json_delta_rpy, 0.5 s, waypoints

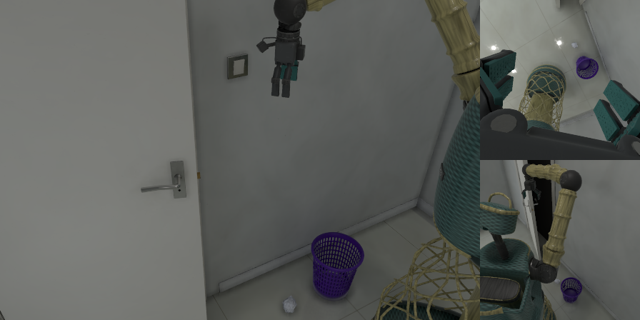R 694 9 1311, 0 0 -100, 0 -100 0, 112. Camera 503 1138 1829, 23 -79 -57, -96 -28 0

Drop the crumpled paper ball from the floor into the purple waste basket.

{"arm": {"position": {"x": 21.4, "y": -38.5, "z": -193.3}, "rotation": {"roll": 0.0, "pitch": -0.1, "yaw": 0.0}}}
